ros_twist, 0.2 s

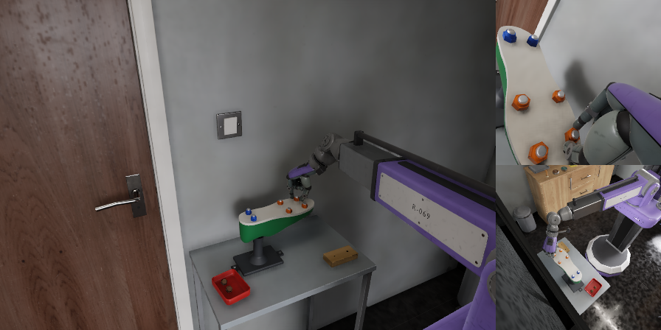R 748 -71 205, 0 0 -100, 81 58 -1, 4, tips 15 31 122, 16 64 122, 6 36 87, -9 31 78, -18 32 70. Base. Camera -53 488 755, 83 -39 -41, -43 -90 -2

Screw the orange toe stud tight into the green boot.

twist: {linear: {x: -0.001, y: 0.003, z: -0.006}, angular: {x: 0.00, y: 0.01, z: -0.04}}
gripper: {position: 0.000}
thumb: {thumb_x: 0.008, thumb_y: 0.062, thumb_z: -0.021}
index: {index_x: 0.011, index_y: -0.054, index_z: -0.016}
middle: {middle_x: 0.000, middle_y: 0.000, middle_z: -0.011}
ring: {ring_x: 0.000, ring_y: 0.001, ring_z: -0.008}
little: {little_x: 0.003, little_y: 0.001, little_z: -0.009}
cmd_vel: {linear: {x: 0.000, y: 0.000}, angular: {z: 0.00}}
